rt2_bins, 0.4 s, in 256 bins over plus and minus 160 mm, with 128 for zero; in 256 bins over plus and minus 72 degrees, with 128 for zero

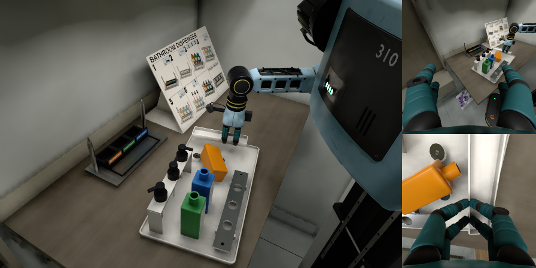R 195 -354 925, 0 -1 -100, -29 -96 1, 0, tips 19 -5 130, 19 6 130, -19 6 130, -19 -6 130. L 324 284 1238, 37 -85 -36, -92 -37 -8, 112, tips 19 66 131, 19 -66 131, -19 -66 131, -19 66 131. Base. Camera 374 332 1506, -9 -77 -63, -100 7 5

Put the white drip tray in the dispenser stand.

0 207 123 145 128 128 176 255 128 128 128 128 128 128 128 128 128 128 128 128 129 128 128 128 128 128 0 128 128 128 128 128 128 128 128 128 128 128 128 128 128 128
